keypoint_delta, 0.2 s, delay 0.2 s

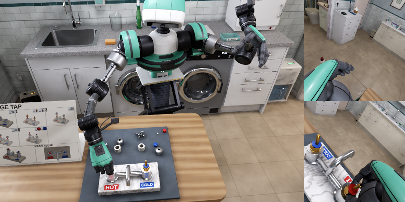R -181 814 560, 8 100 4, 43 1 -90, 13, tips 15 26 124, 15 64 126, 7 44 74, -10 40 66, -22 39 59. L 385 442 829, -50 63 -60, -84 -19 50, 96, tips 15 12 123, 21 -106 124, 4 -106 125, -13 -107 122, -28 -104 102. Base. Camera 923, -1 63 78, 100 1 0

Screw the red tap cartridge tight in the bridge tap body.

R498503505517500481486500501t503529490i505473489m500500497r500500497l501501498 L500500500 B500500500
